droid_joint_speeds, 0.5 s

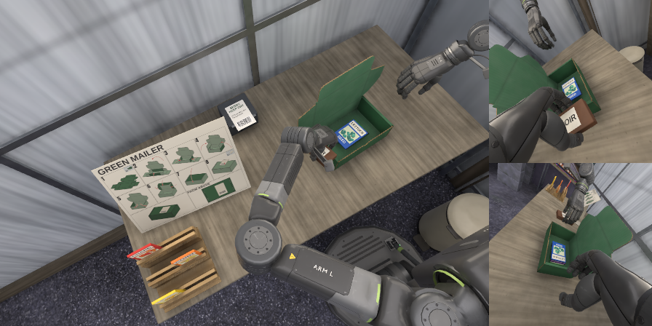R joints 79 57 -78 89 114 -64 -49, 491 -230 165, 1 7 -100, 27 96 7, 42, tips 15 19 125, 21 75 125, 4 75 125, -12 76 121, -27 78 109. L joints 91 44 -102 95 112 -47 -38, 472 115 116, -1 0 -100, -21 98 0, 50, tips 15 -12 124, 21 -77 125, 4 -77 125, -12 -77 122, -28 -74 109. Torso joints 343. Base. Camera 178 430 1008, 39 -8 -92, -44 -89 -11

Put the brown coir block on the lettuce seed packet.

[0.00, 0.00, 0.00, 0.00, 0.00, 0.00, 0.00, 0.56, 0.000, 0.000, 0.000, 0.000, 0.000, 0.000, 0.000, 0.000, 0.000, 0.000, 0.000, 0.000, 0.000, 0.000, 0.000, -0.05, -0.61, 0.04, -0.41, 0.00, 0.02, 0.06, 0.63, -0.005, 0.001, 0.000, 0.000, 0.000, 0.000, 0.000, 0.000, 0.000, 0.000, 0.000, 0.000, 0.000, 0.000, 0.000, 0.000, 0.000, 0.000, 0.000]
